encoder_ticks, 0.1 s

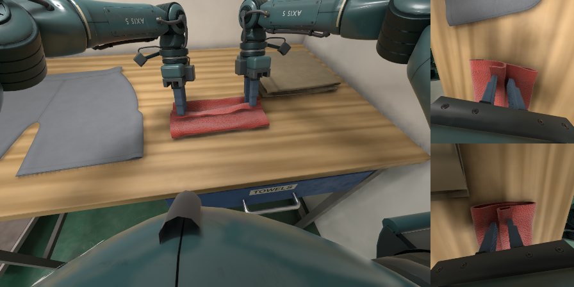R joints 107 21 -119 61 -55 94 113, 527 -177 855, -32 -1 -95, -93 -17 32, 22. L joints 105 -1 -121 48 -45 93 120, 518 28 854, -33 1 -95, 93 -18 -32, 22. Torso joints 253. Base. Head -8 50. Camera 106 -11 1177, 64 -9 -77, -14 -99 0
3262,2284,690,2738,1426,3123,3332,22,3244,2041,672,2597,1532,3110,3415,22,253,0,0,2048,1957,2617

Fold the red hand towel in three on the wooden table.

3271,2291,690,2755,1403,3085,3338,28,3262,2052,667,2628,1509,3063,3425,28,253,0,0,2048,1956,2617
